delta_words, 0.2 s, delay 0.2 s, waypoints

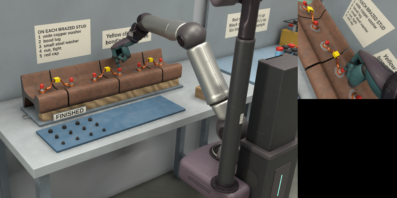R -107 599 1684, 0 100 0, -93 0 38, 0, tips 21 44 81, 17 48 125, 6 44 74, -10 40 66, -22 39 60. Base. Camera 1539, 2 41 91, 100 -4 0

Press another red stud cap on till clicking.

R up 8 tipaway 0t500500500i501497499m500500500r500500500l500500500 B499500500
